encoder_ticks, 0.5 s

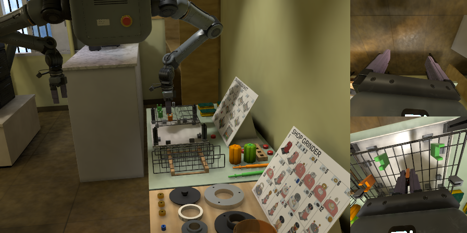R joints 54 56 -114 116 -44 -40 -127, 222 -261 129, 0 0 -100, 100 -9 0, 12. L joints 45 73 -80 131 -71 -31 36, 250 311 251, 0 0 -100, 96 -28 0, 94. Torso joints 617. Base. Camera -1559 19 742, 93 -16 -34, -19 -98 -4
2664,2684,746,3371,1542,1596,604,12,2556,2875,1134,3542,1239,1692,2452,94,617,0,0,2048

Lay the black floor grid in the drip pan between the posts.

2632,2657,738,3310,1597,1605,563,0,2556,2875,1134,3542,1239,1692,2452,94,617,0,0,2048
